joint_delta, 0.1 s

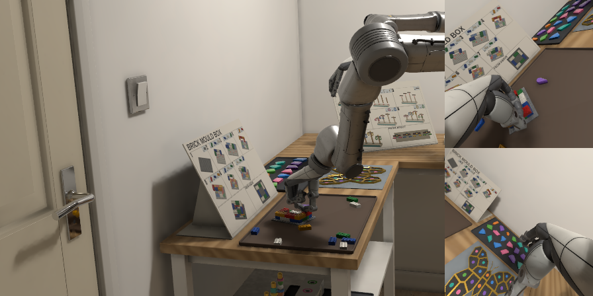R joints 35 102 -27 112 -93 59 -150, 523 -421 297, 0 0 -100, 100 0 0, 104, tips 9 -10 133, 25 112 135, 7 113 135, -11 113 131. L joints 91 42 -128 103 15 -30 113, 646 80 28, 1 0 -100, -89 45 -1, 0, tips 19 -45 120, 20 -56 121, 7 -47 75, -10 -44 66. Torso joints 722. Camera 470 1637 528, 24 -95 -19, -97 -23 -6

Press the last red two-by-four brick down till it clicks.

R506493500495499509498500 L484490500487496501500500t501490498i501508498m500500500r500501500 T498
